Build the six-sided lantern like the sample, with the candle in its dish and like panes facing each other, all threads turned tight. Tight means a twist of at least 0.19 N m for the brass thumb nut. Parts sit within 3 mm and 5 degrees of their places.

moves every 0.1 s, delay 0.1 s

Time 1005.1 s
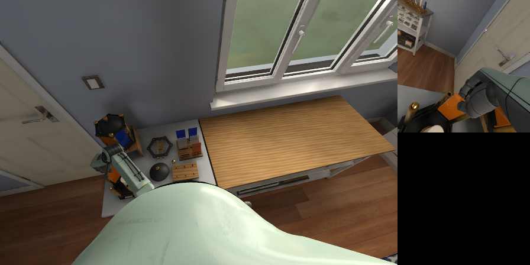C555 R374714337498600501402498520000t520546649i530566649m508563649r487552567e468653275

R500505500
R500504500
R500505500
R500505500
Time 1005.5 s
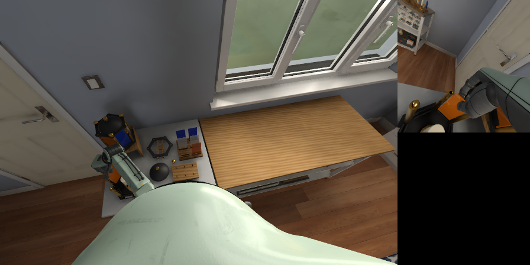C555 R374716337499600501402498519000t520546649i530566649m508563649r487552567e467652276

R500505500t500512496i499495499m499492496
R500505500
R500505500
R500505500
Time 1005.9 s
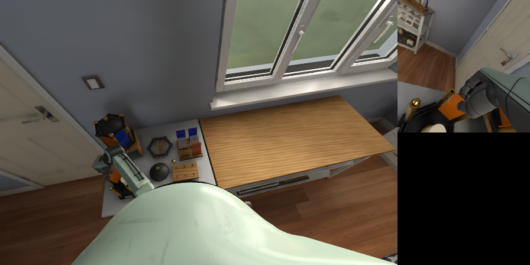C555 R374719337499600501402498519000t520546649i530566650m507563649r487552567e467652276

R500505500
R501504500
hold
hold
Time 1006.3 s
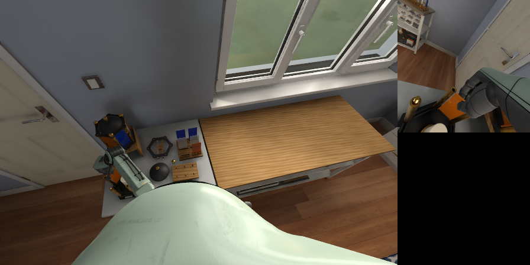C555 R374721338498600501402498519000t520546649i530566650m507563649r487552567e467652276

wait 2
Rt499508497i500497499m500494497
R500501500t499506498i500498499m501496498
Rt499505499m501497499r500499501
Rt499504499i500499500m500498500r500499502
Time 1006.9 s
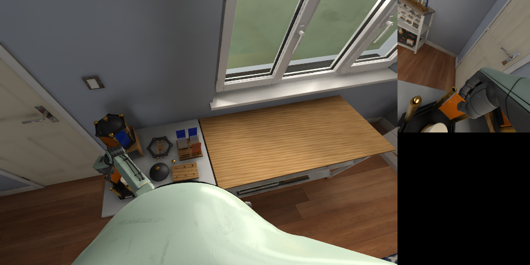C555 R374721337498600501402498519000t520546649i531566650m508563649r487552567e467652276

R500501499r500498504
Rt500503499i500499500m500498500r500499504
Rm500499499r500499504
R500502500r500499504
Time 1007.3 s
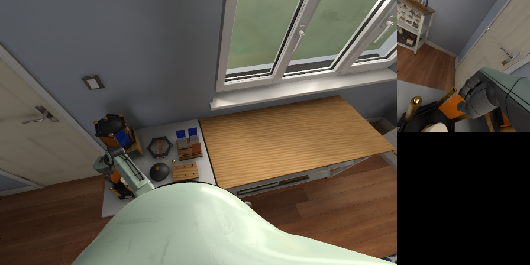C555 R374721337498600501402498519001t519545649i531567650m508563650r487550571e467652276

hold
Rt500502500i500499500m500499500
Rt500501500i500499500r500500499
Rt500499500i500501500m500500501r500501498
Rm500501500
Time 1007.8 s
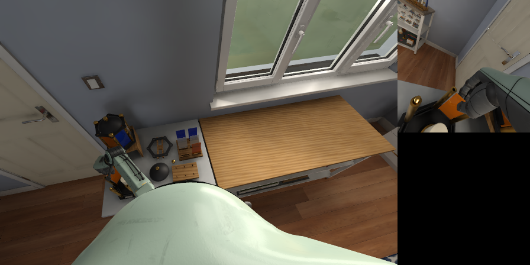C555 R374721337498600501402498519002t519545649i531567651m508564650r487549574e466652276

Rt500499500
Rt500499500i500502500m500502500
Rt500497500i500503500m500503500
Rt500495500i500505500m500507500r500499502
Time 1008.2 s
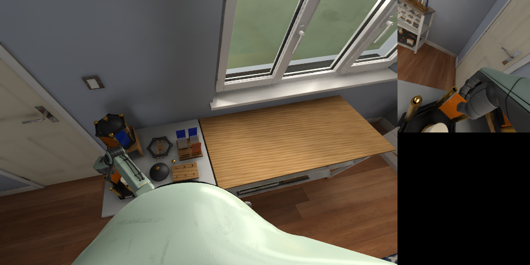C555 R375721337499600501402498519005t519543649i531568650m508566650r487550573e467652276

Rt500497500r500499504
Ri500502500r500499505
Rr500499505
hold
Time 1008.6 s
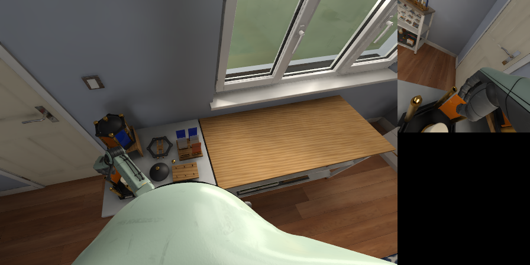C555 R374721337498600501402498519014t519540649i531573650m508572650r487549577e467652276

R500499500m500501500
R500495500t500496500i500504500m500504500
R500489500m500505500
R501484500
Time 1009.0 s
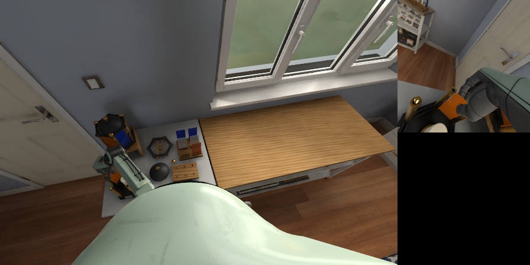C555 R374720337498600501402498519017t519538649i531574650m508574650r487548579e467652276

R502480500
R507479503500502500500
R514479506499504500500
R525477509499508500500
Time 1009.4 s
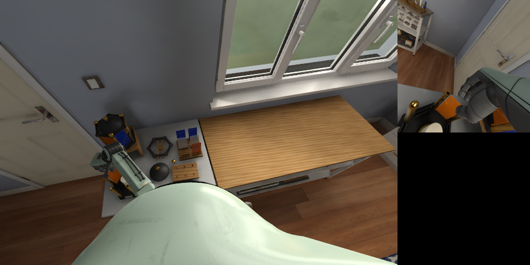C555 R377711338498600501402498521022t519536649i531576650m508577650r487548579e468653275

R533474513500510500500
R539473515500512499500
R541475515499513499500
R543480516499513499500
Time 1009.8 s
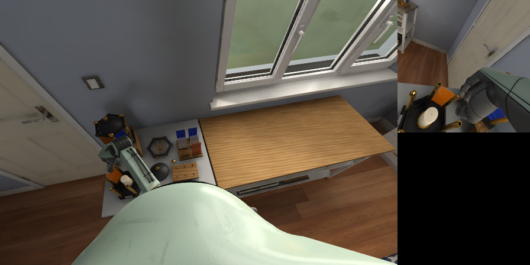C555 R392699344498600501407498537022t519536649i531576650m508577650r487548579e476656271

R545485518500513499500
R547490519500513499500
R549495518499512499500
R549498518500512499500
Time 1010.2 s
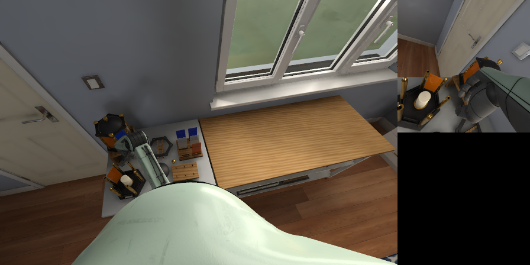C555 R415693352498600501417498556022t519536649i531577650m508577650r487548579e485659267

R548501519500513499500
R548502519500513499500
R548503519500512499500
R548504519500512499500
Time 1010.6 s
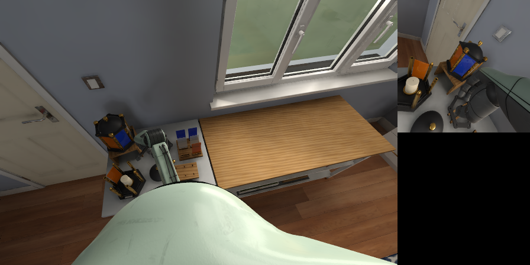C555 R433693359499600501428499569022t519536649i531577650m508577650r487548579e490660265

R548506518500513499500
R548507518500513499500
R548508518500512499500
R548510518500512499500
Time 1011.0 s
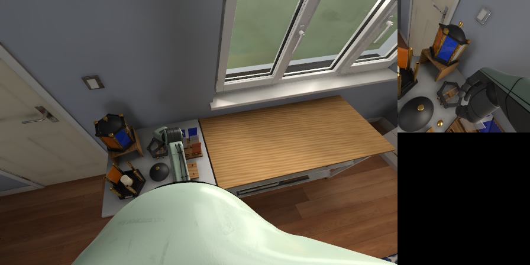C555 R455696367499600501442499582022t519536649i531577650m508577650r487548579e494661263

R547511518500512499500
R547510518500512499500
R547510519500513499500
R546510519500513499500
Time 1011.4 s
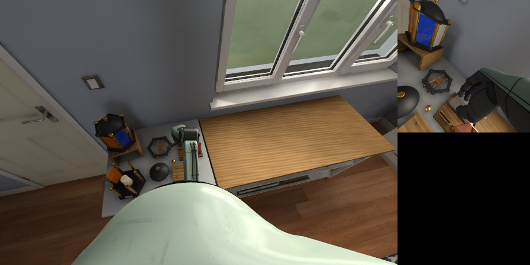C555 R476700375499600500458500591022t519536649i531577650m508577650r487548579e498661265

R545511517500512499500
R539510515500510499500
R531510512500509499500
R520513508
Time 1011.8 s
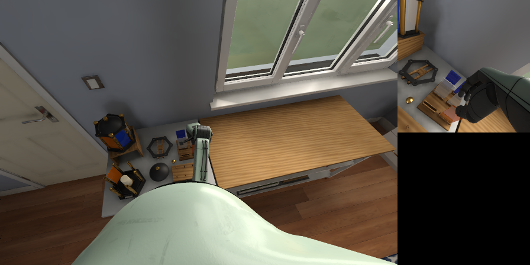C555 R496706382499600499476501597022t519536649i531577650m508577650r487548579e501659269

R510516503500502499500
R503513501
R500508500
hold
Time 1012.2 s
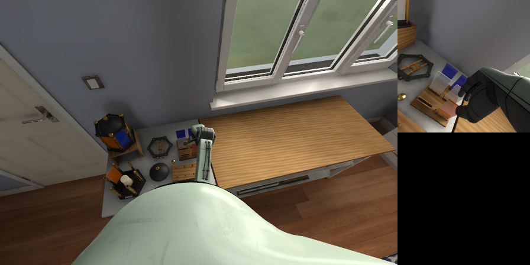C555 R499711383500600499478501598022t519536649i531577650m508577650r487548579e502659270

hold
R500500500
hold
R500501500
R500505500
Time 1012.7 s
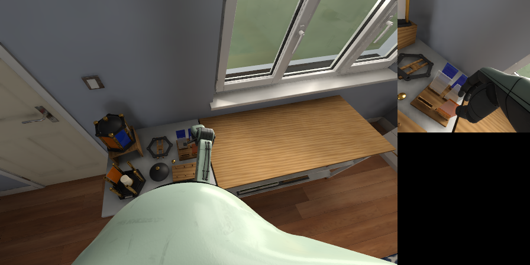C555 R499711383500600499478501598022t519536649i531577650m508577650r487548579e502659270

R500510500
R500516500
R500519500
R500516500
